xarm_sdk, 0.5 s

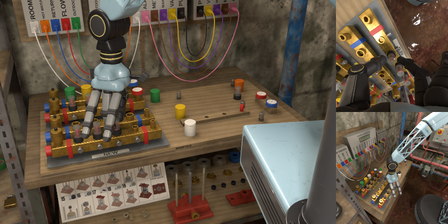R 592 477 113, -4 3 -100, -93 36 5, 28, tips 0 -27 176, 30 125 156, 0 24 178, -30 125 156. Camera -328 396 630, 88 -7 -48, -9 -100 -2
arm.set_servo_cartesian([592.5, 476.9, 113.2, 177.1, 0.5, -110.9])
arm.set_gripper_position(154)
arm.move_thumb(0.0, -27.0, 175.7)
arm.move_index(30.3, 124.9, 156.5)
arm.move_middle(0.0, 23.9, 178.0)
arm.move_ring(-30.3, 125.0, 156.3)

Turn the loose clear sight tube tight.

arm.set_servo_cartesian([592.2, 476.7, 113.0, 177.1, 0.5, -111.2])
arm.set_gripper_position(18)
arm.move_thumb(0.0, -15.5, 175.1)
arm.move_index(30.3, 125.3, 156.1)
arm.move_middle(0.0, 5.6, 171.3)
arm.move_ring(-30.3, 125.4, 155.9)
